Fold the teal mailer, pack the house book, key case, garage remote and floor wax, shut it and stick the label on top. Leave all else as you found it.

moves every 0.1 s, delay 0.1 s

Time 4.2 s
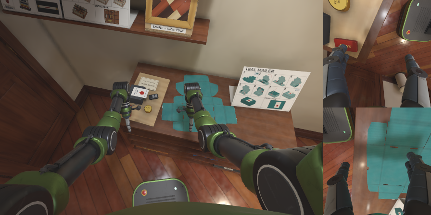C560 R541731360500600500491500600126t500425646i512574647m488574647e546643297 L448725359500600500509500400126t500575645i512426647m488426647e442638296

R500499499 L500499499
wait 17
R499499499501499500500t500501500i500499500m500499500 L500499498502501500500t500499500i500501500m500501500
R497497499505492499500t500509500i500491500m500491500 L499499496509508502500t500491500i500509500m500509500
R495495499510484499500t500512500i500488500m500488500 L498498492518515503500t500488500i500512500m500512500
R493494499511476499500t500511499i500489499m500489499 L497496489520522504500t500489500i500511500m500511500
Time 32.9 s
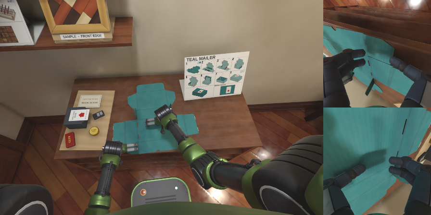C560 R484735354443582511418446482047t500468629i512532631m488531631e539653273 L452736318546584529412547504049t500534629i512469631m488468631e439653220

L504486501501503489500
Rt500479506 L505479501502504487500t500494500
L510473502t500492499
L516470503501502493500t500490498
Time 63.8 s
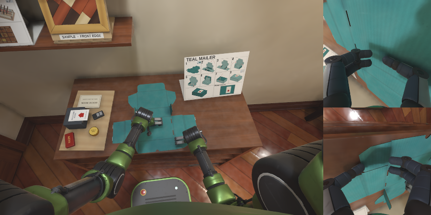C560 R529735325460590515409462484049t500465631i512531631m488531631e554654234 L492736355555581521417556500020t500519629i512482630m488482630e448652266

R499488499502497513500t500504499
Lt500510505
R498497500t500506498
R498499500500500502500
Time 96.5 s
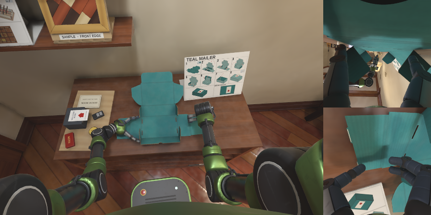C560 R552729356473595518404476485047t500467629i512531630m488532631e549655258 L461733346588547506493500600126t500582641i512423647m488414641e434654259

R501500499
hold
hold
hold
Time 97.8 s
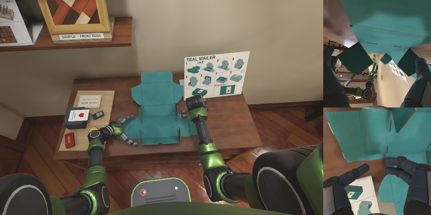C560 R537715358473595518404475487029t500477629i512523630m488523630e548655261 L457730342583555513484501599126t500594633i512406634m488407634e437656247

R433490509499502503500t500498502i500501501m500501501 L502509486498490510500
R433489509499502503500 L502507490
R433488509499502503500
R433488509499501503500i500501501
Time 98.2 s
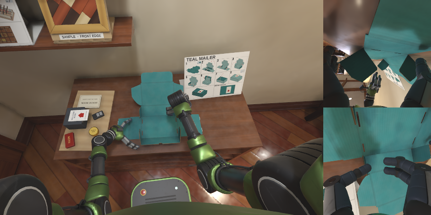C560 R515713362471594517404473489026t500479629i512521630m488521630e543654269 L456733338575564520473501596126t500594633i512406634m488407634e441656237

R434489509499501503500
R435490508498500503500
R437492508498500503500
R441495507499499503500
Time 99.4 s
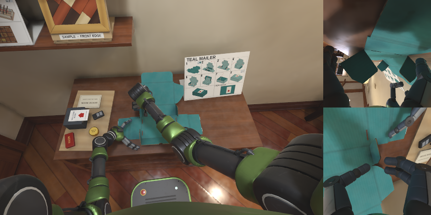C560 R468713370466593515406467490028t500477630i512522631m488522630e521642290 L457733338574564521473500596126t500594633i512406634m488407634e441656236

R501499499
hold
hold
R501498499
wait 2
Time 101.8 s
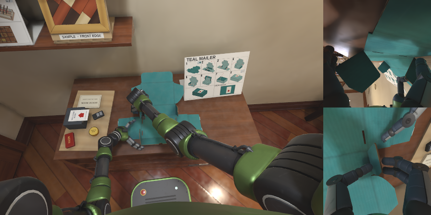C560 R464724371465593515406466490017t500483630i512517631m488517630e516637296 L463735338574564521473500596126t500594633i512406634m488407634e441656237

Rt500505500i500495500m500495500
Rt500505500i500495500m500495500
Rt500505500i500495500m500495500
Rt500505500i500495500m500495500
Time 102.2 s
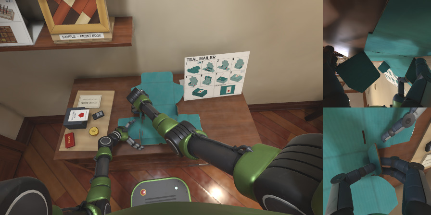C560 R464724371465593515406466490005t500489630i512511631m488511630e516637296 L463735338574564521473500596126t500594633i512406634m488407634e441656237

Rt500500499i500500499m500498500
Rt500506495i500496497m500496497
Rt500512491i500491494m500492494
Rt500516488i500487492m500489492
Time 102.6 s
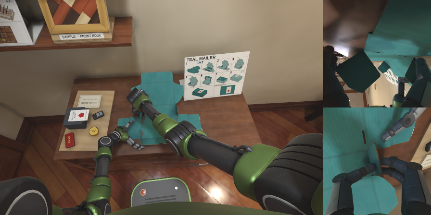C560 R464724371465593515406467490001t500491629i512509631m488508631e516637296 L463735338574564521473500596126t500594633i512406634m488407634e441656237

Rt500514490i500489494
Ri500489494m500489493
hold
hold
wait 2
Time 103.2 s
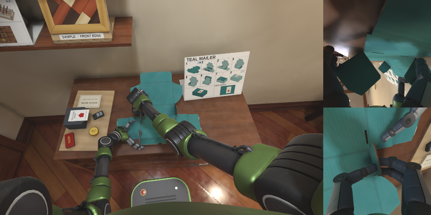C560 R464724371465593515406467490000t500493628i512507629m488508629e516637296 L463735338574564521473500596126t500594633i512406634m488407634e441656237

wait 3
R501499495505500501500
R501500491511500501500
R502501487515500501500
R502500485517500501500
R502501484515500501500
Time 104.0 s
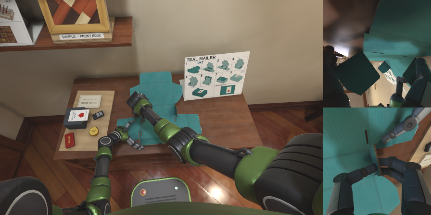C560 R464724369465591523406467487000t500493628i512507629m488508629e519642289 L463736338574564521473500596126t500594633i512406634m488406634e441656236

R501503483512500501500
R501505483506500501500
R501507482501500501500
R502510481496500501500
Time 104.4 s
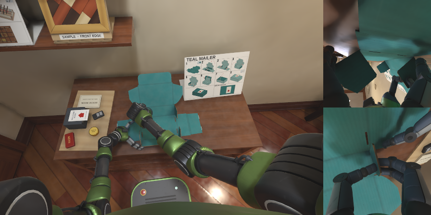C560 R464725365465586536406469482000t500493628i512507629m488508629e523647280 L463735338574564521473500596126t500594633i512406634m488406634e440656237

R502513481493500500500
R503515482491500500500t500512492m500487493 L501500500500499500500
R502515483490501499500 Lm500501500
R502512488
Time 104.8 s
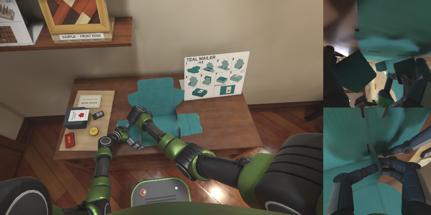C560 R464727360465588532407468484000t500494626i512508630m488509629e524648279 L463736339574564521473500596126t500594633i512406634m488406634e440656237

R502508493495500500500t500511495i500488492 L500499499
hold
hold
hold
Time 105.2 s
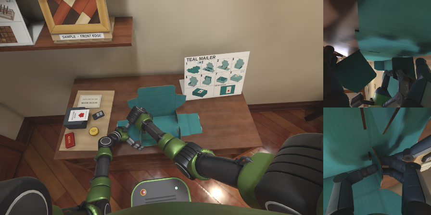C560 R464730357465590527406468486000t500495626i512508631m488509629e524648279 L463736339574564521472500596126t500594633i512406634m488407634e441656237

R502505498t500510495i500487490 L502497498501499499500
R501506498 L503494496501497497500
R501508498 L504493499502497495500m500499500
R502508498 L505493504502498492500m500498499
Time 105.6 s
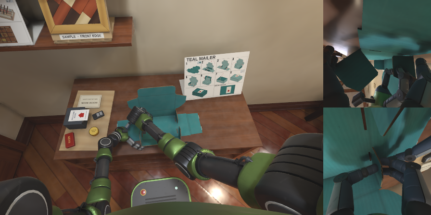C560 R464730357465590527406468486000t500495626i512508631m488509629e524648279 L463734338575562523471500596126t500594633i512406634m488407634e441656236

R502508499t500509496i500486489 L504494509503499491500
R501508500 L504494512503501490500
L504494512503502491500
R501507500 L504493513503504491500
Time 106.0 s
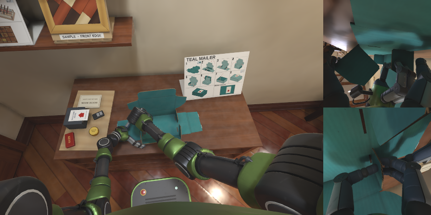C560 R464731357465590527406468486000t500495626i512508631m488509629e523648280 L464732341580554525470500595126t500594633i512406634m488406633e440656238

Rt500508497i500486488m500486492 L505494513502505492500
L505494513502506493500
L506495513501506494500m500501501
L505496513501506495500
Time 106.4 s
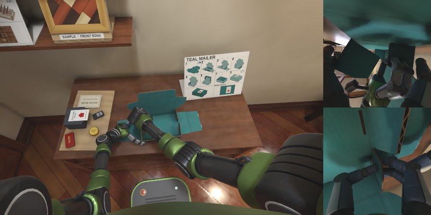C560 R464732357465590527406468486000t500495626i512508631m488509629e523647280 L466730346587545521477500597126t500594633i512406634m488405633e438656248

Rt500507498 L504497510500505497500m500502501
Lm500503502
Lm500504502
Rt500507499i500485487
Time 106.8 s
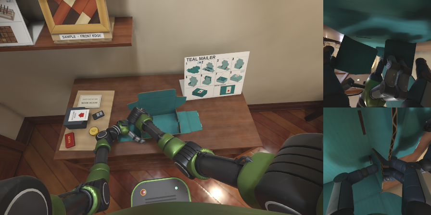C560 R464732357465590527406468486000t500495626i512508631m488509629e523647280 L467730348589542517481500598126t500594633i512406634m488405633e437655253

Lm500504502
hold
hold
hold
L501500501500498501500
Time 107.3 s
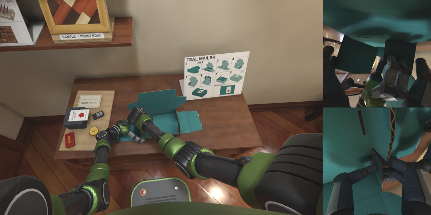C560 R464732357465590527406468486000t500495626i512508631m488509629e523647280 L467729348589542517481500598126t500594633i512406634m488407634e437655253

L502500503500497501500
L502500506
Rt500506500i500485486 L502500508500498499500
L502500508
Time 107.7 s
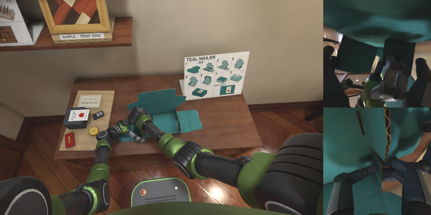C560 R464732357465590527406468486000t500495626i512508631m488509629e523647280 L468729349588543519479500598126t500594633i512406634m488407634e437655253

L503500506500500498500
L504500504500502499500m500502501
L505500503500504499500
L506501502500506500500
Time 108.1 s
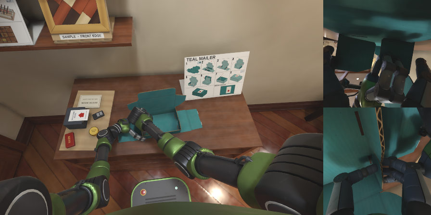C560 R464732357465590527406468486000t500494627i512508631m488509629e523647280 L469729350590541518480500598126t500594633i512406634m488407634e437655256

L506501502500506500500
L505501501500505500500m500501501
Ri500484486
hold
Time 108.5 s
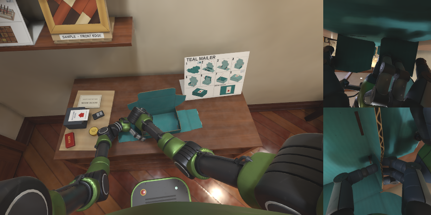C560 R464732357465590527406468486000t500494627i512508631m488509629e523647280 L470730351591540512487501599126t500594633i512406634m488406633e436654260

Lm500503502
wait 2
Rt500506500i500484484 Lt500492506i500508505m500501501
Lt500489508i500511507
Lt500498502i500510507m500500501
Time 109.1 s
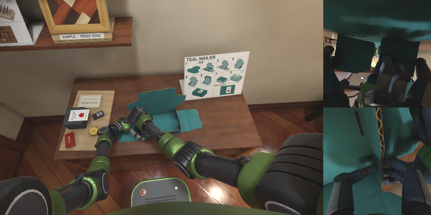C560 R464732357465590527406468486000t500494627i512508630m488509629e523647280 L470730351591540511488500599126t500593634i512408635m488404633e436654261

Lt500494503i500505502m500505503
L502501499500500501500t500482508i500514506m500514508
Lt500469512i500524510m500523512
Lt500470511i500523510
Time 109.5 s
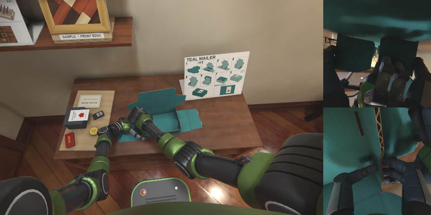C560 R464732357465590527406468486000t500494627i512508630m488509629e523647280 L470729351591540512487500599126t500587638i512412638m488409636e436654261

Lt500476509m500512506
Li500522509m500512506
L503501497
L503502496i500523509
L502502496
Lt500476509i500524509
hold
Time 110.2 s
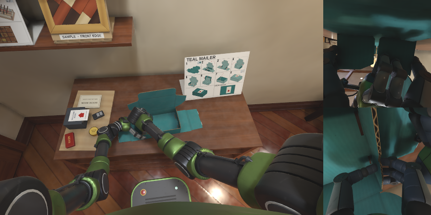C560 R464732357465590527406468486000t500494627i512508630m488508629e523647280 L470729351591540512487501599126t500584639i512414639m488412637e436654260

Lt500475509i500525509m500513506
hold
Lt500474509i500526510m500514506
Lt500472509i500527510
Rt500505500i500488490m500489494
R502502498t500502500i500495496m500496498 Lt500471510i500529510m500514507
R502500498t500499500i500501500m500501500
R501498498t500498500i500502500m500502500
R501496499t500496500i500503499m500502499
R500491499t500495500i500503499m500503499 Li500530511
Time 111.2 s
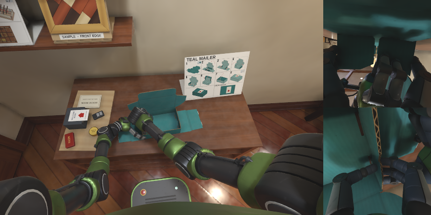C560 R465731356465590526406468486001t500492627i512510631m488511629e523648279 L470729351591540512487501599126t500583639i512414639m488412637e436654260

R500485499t500485502i500512500m500512501
R501477499t500479502i500519501m500520502
R505471500t500481501i500517500 Lt500472509i500532511m500515507
R518465501499500501500i500511500
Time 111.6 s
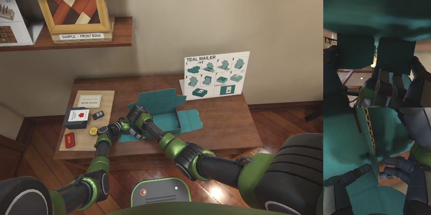C560 R465726356465590526406467486032t500475629i512524631m488525630e524648278 L470729351591540511487500599126t500583640i512413639m488412637e436654260

R532463501t500495500
R546464501498498502500
R554467502497497503500
R561474503497497503500
